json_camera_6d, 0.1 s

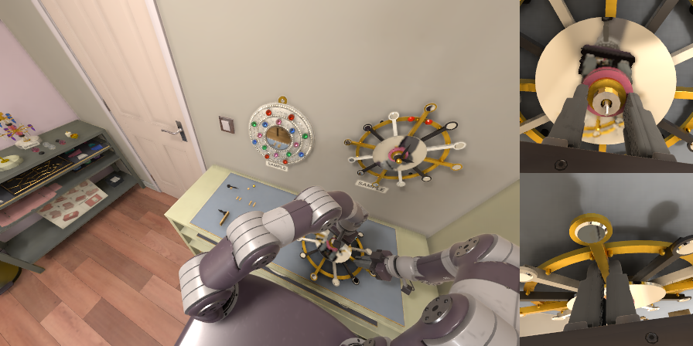R 409 365 715, -43 31 85, -67 52 -53, 8. L 326 297 752, 0 71 71, -65 -53 54, 39. Base. Camera 1613, 0 -71 -71
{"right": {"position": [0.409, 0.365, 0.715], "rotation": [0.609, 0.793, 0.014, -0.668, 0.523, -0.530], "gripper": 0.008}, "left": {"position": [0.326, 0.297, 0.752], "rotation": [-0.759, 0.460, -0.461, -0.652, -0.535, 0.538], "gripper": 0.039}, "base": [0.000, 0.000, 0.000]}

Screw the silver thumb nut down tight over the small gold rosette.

{"right": {"position": [0.409, 0.365, 0.714], "rotation": [0.609, 0.793, 0.016, -0.668, 0.524, -0.528], "gripper": 0.000}, "left": {"position": [0.326, 0.297, 0.752], "rotation": [-0.364, 0.657, -0.661, -0.931, -0.256, 0.258], "gripper": 0.039}, "base": [0.000, 0.000, 0.000]}
